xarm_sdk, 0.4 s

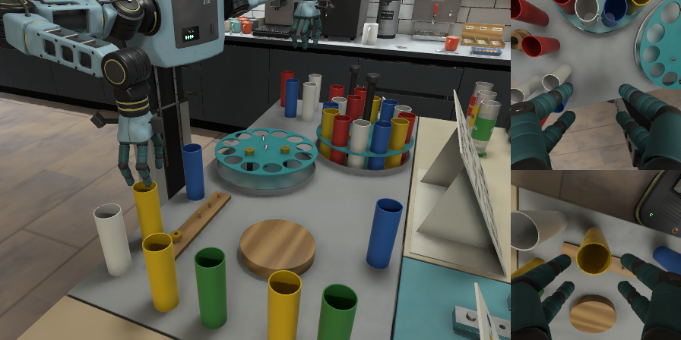R 374 -467 187, 1 1 -100, -49 87 0, 54, tips 18 -35 131, 19 35 131, -19 35 131, -19 -35 131. L 348 270 331, 0 0 -100, -5 -100 0, 50, tips 19 33 131, 19 -33 131, -19 -33 131, -19 33 131. Base. Camera 969 -907 593, -50 71 -50, 82 58 0
right.set_servo_cartesian([373.9, -467.0, 187.5, 179.9, 0.6, -150.8])
right.set_gripper_position(415)
right.move_thumb(18.2, -35.3, 131.0)
right.move_index(18.6, 35.4, 131.1)
right.move_middle(-18.6, 34.9, 130.9)
right.move_ring(-18.6, -34.6, 131.3)
left.set_servo_cartesian([347.9, 270.3, 330.8, -179.8, 0.1, -2.7])
left.set_gripper_position(381)
left.move_thumb(18.6, 33.0, 131.1)
left.move_index(18.6, -33.2, 130.8)
left.move_middle(-18.6, -33.0, 131.2)
left.move_ring(-18.6, 32.9, 131.0)
base.move(0.0, 0.0, 0.0)

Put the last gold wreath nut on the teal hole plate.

right.set_servo_cartesian([372.0, -473.1, 187.5, 180.1, 0.4, -151.0])
right.move_index(18.6, 35.7, 131.2)
right.move_middle(-18.6, 34.8, 130.6)
right.move_ring(-18.6, -34.5, 131.3)
left.set_servo_cartesian([347.9, 270.7, 330.7, -179.8, 0.1, -2.7])
left.move_thumb(18.6, 32.6, 131.3)
left.move_index(18.6, -33.2, 130.7)
left.move_middle(-18.6, -33.0, 130.6)
left.move_ring(-18.6, 33.2, 131.0)
base.move(-0.1, 0.1, 0.0)
